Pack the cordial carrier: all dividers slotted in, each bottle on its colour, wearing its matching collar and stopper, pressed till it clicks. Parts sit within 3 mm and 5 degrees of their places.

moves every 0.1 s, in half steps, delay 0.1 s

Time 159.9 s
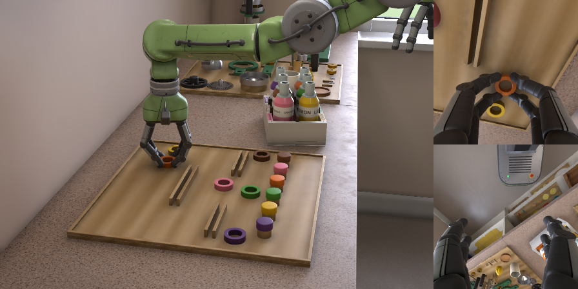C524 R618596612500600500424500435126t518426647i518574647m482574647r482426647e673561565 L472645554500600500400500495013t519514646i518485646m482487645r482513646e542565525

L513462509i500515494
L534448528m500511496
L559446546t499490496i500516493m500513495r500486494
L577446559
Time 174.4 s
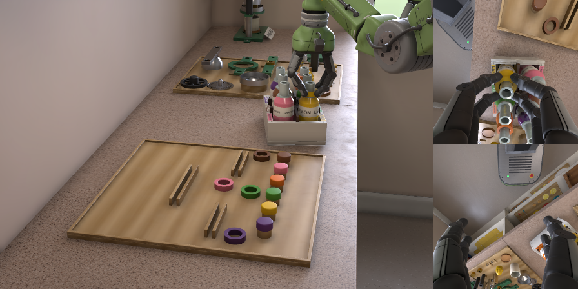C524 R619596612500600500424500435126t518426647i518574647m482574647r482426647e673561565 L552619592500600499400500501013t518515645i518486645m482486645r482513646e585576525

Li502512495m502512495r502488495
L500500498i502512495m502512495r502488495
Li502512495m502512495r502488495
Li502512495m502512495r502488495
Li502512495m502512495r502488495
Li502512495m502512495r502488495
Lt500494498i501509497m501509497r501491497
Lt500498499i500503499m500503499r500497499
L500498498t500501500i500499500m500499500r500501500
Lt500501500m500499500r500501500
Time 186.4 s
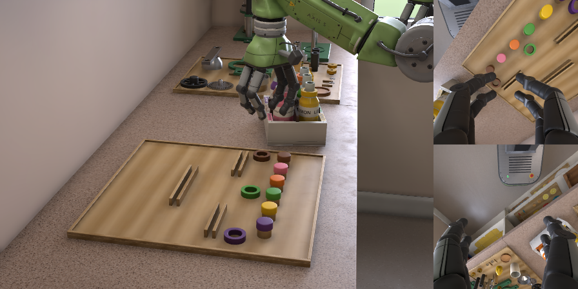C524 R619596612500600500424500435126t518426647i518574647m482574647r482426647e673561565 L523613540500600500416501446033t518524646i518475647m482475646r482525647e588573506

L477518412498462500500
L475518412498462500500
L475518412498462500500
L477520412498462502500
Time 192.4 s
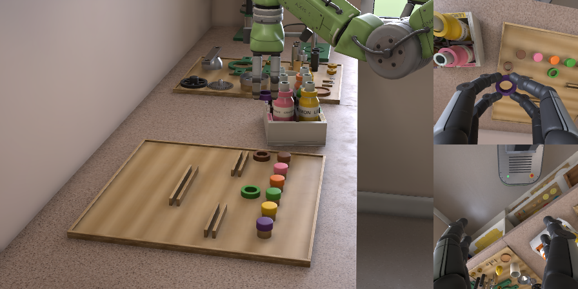C524 R618596612500600500424500435126t518426647i518574647m482574647r482426647e673561565 L525610567500600499492499400011t519513645i518486646m482487644r482515646e579575517

L529468610502496500500i501514494m501509497r501485494
L529470610502494500500
L529470610502494500500
L529472610502494500500
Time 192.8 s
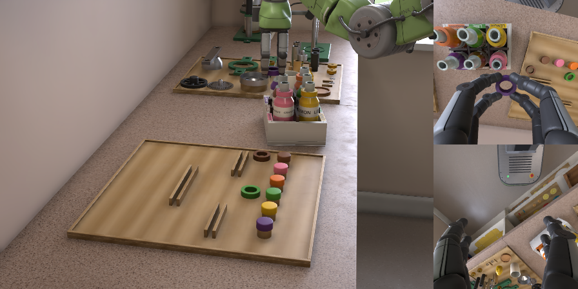C524 R619596612500600500424500435126t518426647i518574647m482574647r482426647e673561565 L530604590500600499496499400011t519513645i518486645m482487645r482515646e574570531

L527472610
L528476606502498500500
L524490594
L520510573502498500500
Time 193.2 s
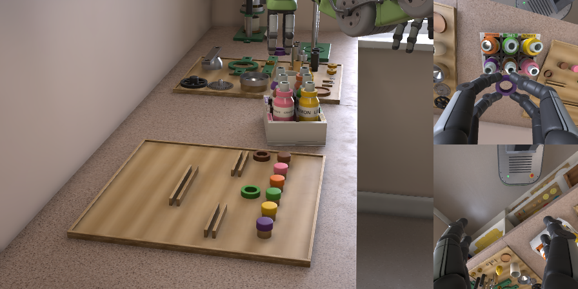C524 R619596612500600500424500435126t518426647i518574647m482574647r482426647e673561565 L536600613500600499499499400011t519513644i518486645m482487645r482515646e571564547

L513528545
L505538518t499495498i501514494m501509496r501484493
L500534502i501514494m501509497r501484493
L498518496
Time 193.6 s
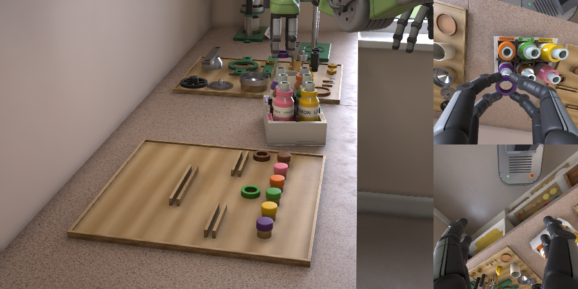C524 R619596612500600500424500435126t518426647i518574647m482574647r482426647e673561565 L538606621500600499499499400011t519513645i518486645m482487645r482515646e571564555

Li501514494m501509497r501485494
Li501514494m501509496r501485493
Li501514494m501509496r501485493e500470496
Li501514494m501509496r501485493
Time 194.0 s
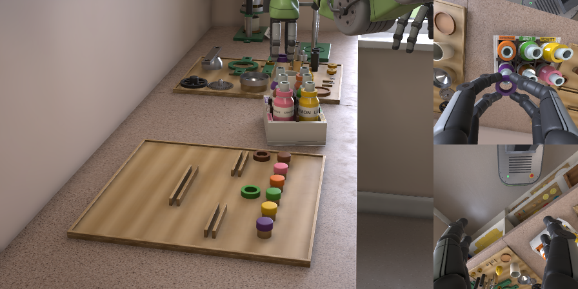C524 R619596612500600500424500435126t518426647i518574647m482574647r482426647e673561565 L538607621500600500499500400011t519513645i518486645m482487645r482515645e571565554

Li501514494m501509497r501485494
L498498496i501514494m501509497r501485494
Li501514494m501509497r501485494
L500498496i501514494m501509496r501485494
Li501514494m501509496r501485494
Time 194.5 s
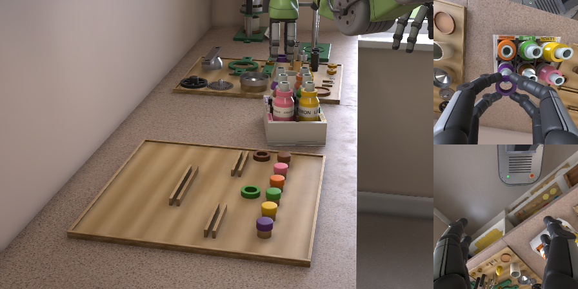C524 R619596612500600500424500435126t518426647i518574647m482574647r482426647e673561565 L538607621500600500499500400011t519513645i518486645m482487645r482515645e571566554

Li501514494m501509496r501485494
L500500498i501514494m502509497r501485494
L502510498i502514494m502509497r502485494
L502522496502500498500i502514494m502509497r502485494
L502528496i502514494m502509496r502485494
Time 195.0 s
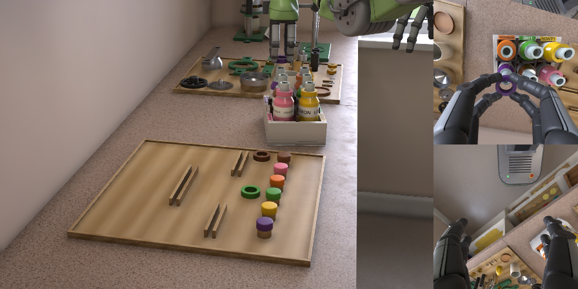C524 R619596612500600500424500435126t518426647i518574647m482574647r482426647e673561565 L538608621500600500499500400011t519513645i518486645m482487645r482515645e571566554

L500528498t498495498i502514494m502509496r502485494
L502528498i502514494m502509496r502485494
L502532498i502514494m502509497r502485494
L502528498i502514494m502509497r502485494
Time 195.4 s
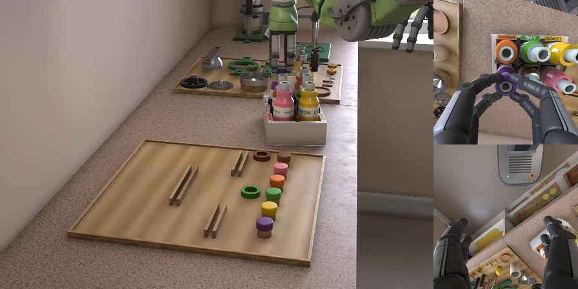C524 R619596612500600500424500435126t518426647i518574647m482574647r482426647e673561565 L538615621500600501499501400011t519514645i518486645m482487645r482515645e571568553

L500522498t499494498i502514494m502509497r502485494
L500510498i502514494m502510496r502485494
Li502513494m502510496r502485494
Li502513494m502510496r502485494
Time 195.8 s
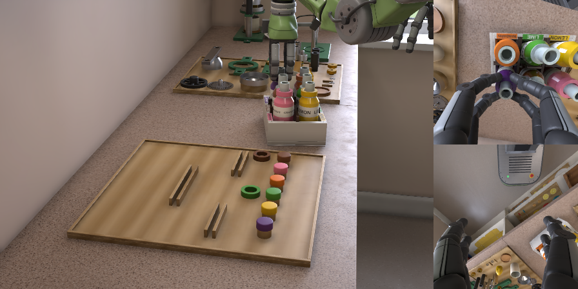C524 R619596612500600500424500435126t518426647i518574647m482574647r482426647e673561565 L538619621500600501499501400011t518514645i518486645m482486645r482514645e571569552

Li502513494m502510496r502485494
Lt500495498i501510496m501508497r501489496
Lt500498500i500503499m500503499r500496499
Lt500501500i500499500m500499500r500501500
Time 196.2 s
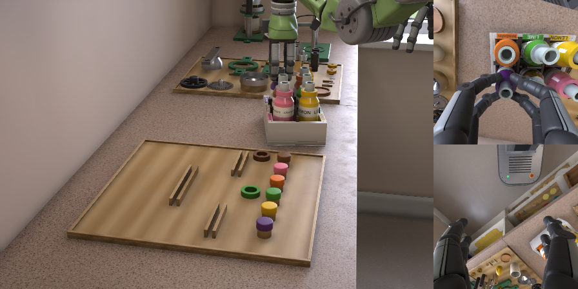C524 R619596612500600500424500435126t518426647i518574647m482574647r482426647e673561565 L538619621500600501499501400011t519514645i518486645m482486645r482515645e571569552

L500496498t500501500i500499500m500499500
L500492498t500502500i500499500m500498500r500501500
L502476498t500502500i500498500m500498500r500502500
L500458496t500506500i500494500m500494500r500506500
